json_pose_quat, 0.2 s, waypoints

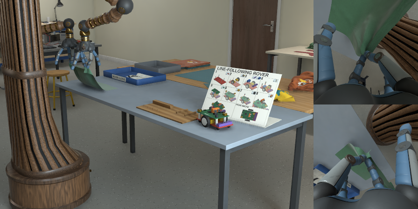R 303 -105 970, 0 0 -100, -14 99 0, 0, tips 0 -9 179, 124 0 174, 0 8 180, -115 0 177. L 312 141 972, 0 0 -100, -21 -98 0, 0, tips 0 6 180, 116 0 177, -1 -10 183, -116 0 177. Base. Camera -1114 -2597 1467, 61 74 -27, 77 -64 -1
{"right": {"position": [0.303, -0.105, 0.970], "rotation": [0.001, -0.072, 0.997, 0.000], "gripper": 0.000, "thumb": [0.000, -0.009, 0.179], "index": [0.124, 0.000, 0.174], "middle": [0.000, 0.008, 0.180], "ring": [-0.115, 0.000, 0.177]}, "left": {"position": [0.312, 0.141, 0.972], "rotation": [0.001, 0.994, -0.105, 0.000], "gripper": 0.000, "thumb": [0.000, 0.006, 0.180], "index": [0.116, 0.000, 0.177], "middle": [-0.001, -0.010, 0.183], "ring": [-0.116, 0.000, 0.177]}, "base": [0.000, 0.000, 0.000]}

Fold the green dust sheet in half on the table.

{"right": {"position": [0.303, -0.104, 0.990], "rotation": [0.001, -0.072, 0.997, -0.001], "thumb": [0.000, 0.016, 0.162], "index": [0.130, 0.000, 0.170], "middle": [0.000, -0.028, 0.151], "ring": [-0.116, 0.000, 0.176]}, "left": {"position": [0.312, 0.141, 0.991], "thumb": [0.000, -0.021, 0.161], "middle": [0.000, 0.033, 0.152]}}
